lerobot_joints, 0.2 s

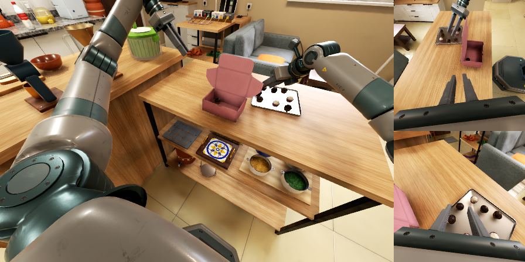R joints 86 8 -73 63 -105 62 6, 839 103 78, 43 49 -76, 74 -67 -1, 50. L joints 88 55 -47 61 -76 107 -56, 679 470 214, 20 -58 -79, -94 -33 0, 20. Torso joints 537. Base. Camera 123 46 441, 57 37 -74, 54 -84 0
{"right_j1.pos": 85.8, "right_j2.pos": 8.0, "right_j3.pos": -72.7, "right_j4.pos": 62.8, "right_j5.pos": -105.0, "right_j6.pos": 62.2, "right_j7.pos": 5.8, "right_grip.pos": 39, "left_j1.pos": 87.6, "left_j2.pos": 55.1, "left_j3.pos": -47.1, "left_j4.pos": 61.1, "left_j5.pos": -76.3, "left_j6.pos": 106.8, "left_j7.pos": -55.8, "left_grip.pos": 16, "t1.pos": 537.3, "forward.pos": 0.0, "left.pos": 0.0, "turn_left.pos": 0.0}

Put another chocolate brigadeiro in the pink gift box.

{"right_j1.pos": 86.3, "right_j2.pos": 4.7, "right_j3.pos": -72.0, "right_j4.pos": 55.8, "right_j5.pos": -103.3, "right_j6.pos": 61.1, "right_j7.pos": -0.1, "right_grip.pos": 39, "left_j1.pos": 87.6, "left_j2.pos": 55.1, "left_j3.pos": -47.1, "left_j4.pos": 61.1, "left_j5.pos": -76.2, "left_j6.pos": 106.8, "left_j7.pos": -55.8, "left_grip.pos": 16, "t1.pos": 537.3, "forward.pos": 0.0, "left.pos": -0.1, "turn_left.pos": 0.0}
